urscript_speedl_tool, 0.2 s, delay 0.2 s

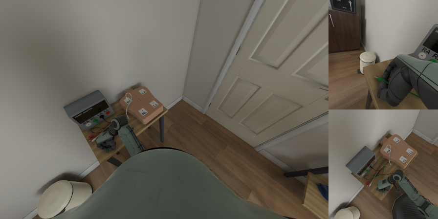R -375 751 224, 0 94 -34, -100 3 9, 1, tips 23 41 129, 24 70 131, 8 53 89, -14 48 80. Base. Camera 749, 0 80 60, 100 0 0

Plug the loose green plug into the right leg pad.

speedl(in_tool([0.000, 0.004, -0.003, 0.00, 0.00, 0.00]), a=5)
rq_move(255)
set_thumb([0.006, 0.058, -0.040])
set_index([0.009, -0.058, -0.039])
set_middle([0.000, -0.002, -0.013])
set_ring([0.000, 0.002, -0.016])
set_base([0.000, 0.000, 0.00])
